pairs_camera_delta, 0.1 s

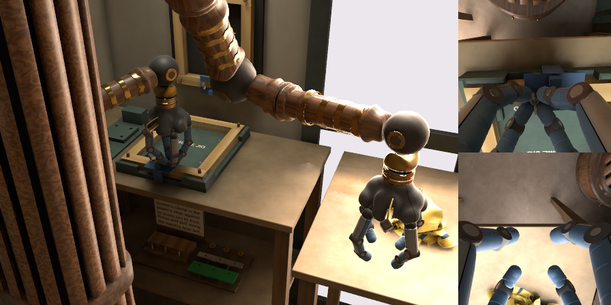R 330 204 1111, 1 85 52, -38 -48 79, 65, tips 0 -42 179, 42 0 179, 0 42 179, -42 0 179. L -174 17 1555, 0 85 53, -94 19 -29, 16, tips 0 18 179, 18 0 179, 0 -17 178, -18 0 178. Base. Camera 895, -1 -85 -52

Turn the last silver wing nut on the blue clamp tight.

R: position x=+0 y=+0 z=+0 grip=+1 thumb thumb_x=+0 thumb_y=+0 thumb_z=+0 index index_x=-1 index_y=+0 index_z=+0 middle middle_x=+0 middle_y=+0 middle_z=+0 ring ring_x=+0 ring_y=+0 ring_z=+0 | L: position x=+0 y=+0 z=+0 rotation rx=+0.2 ry=+20.0 rz=+12.3 grip=-1 thumb thumb_x=+0 thumb_y=+0 thumb_z=+1 index index_x=-2 index_y=+1 index_z=-2 middle middle_x=+0 middle_y=+0 middle_z=+0 ring ring_x=+1 ring_y=-2 ring_z=+0 | base forward=+0 left=+0 turn_left=+0.0
